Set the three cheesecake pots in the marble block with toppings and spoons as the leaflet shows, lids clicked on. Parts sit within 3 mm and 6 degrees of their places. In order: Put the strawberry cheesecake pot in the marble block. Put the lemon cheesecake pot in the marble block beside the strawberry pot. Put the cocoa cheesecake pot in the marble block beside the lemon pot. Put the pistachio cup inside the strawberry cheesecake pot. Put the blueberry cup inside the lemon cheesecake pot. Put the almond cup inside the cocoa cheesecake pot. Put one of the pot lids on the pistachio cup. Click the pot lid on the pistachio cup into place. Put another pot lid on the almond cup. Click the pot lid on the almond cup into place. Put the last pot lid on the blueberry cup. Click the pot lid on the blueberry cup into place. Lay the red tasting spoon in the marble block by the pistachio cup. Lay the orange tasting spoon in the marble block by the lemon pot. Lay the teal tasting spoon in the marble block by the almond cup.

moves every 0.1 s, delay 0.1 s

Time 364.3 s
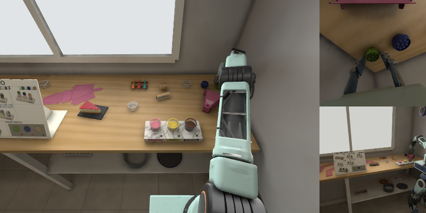C548 R600660447512591539405500531056e555575342

hold
hold
R500500500500500500496
hold
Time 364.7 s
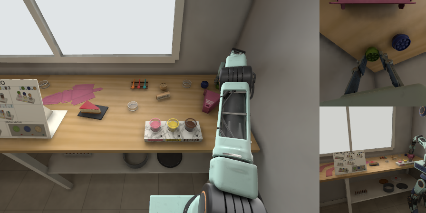C548 R600660447512592538405500531045e556575342

hold
R500486500
R500471500
R499458499500497500500
R497452498500494500500
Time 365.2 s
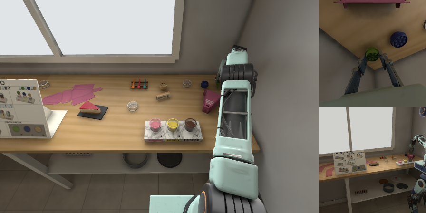C548 R600655447512591539405500531044e555572342

R487455490500492500500
R475462480500491500500
R465474472500490500500
R460485467500490500500e476447474
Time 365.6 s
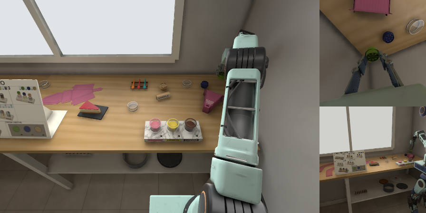C548 R594636442508591540402500520044e552555336

R457494465499490500500
R457498464499490500500
R458499464499490500500
R458500464499490501500
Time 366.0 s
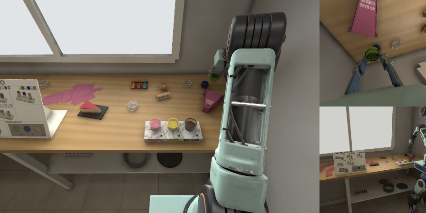C548 R577631428503591542400500505044e543534324

R458501465499490501500
R457502465498490500500
R458500465498490500500
R458500465499490500500
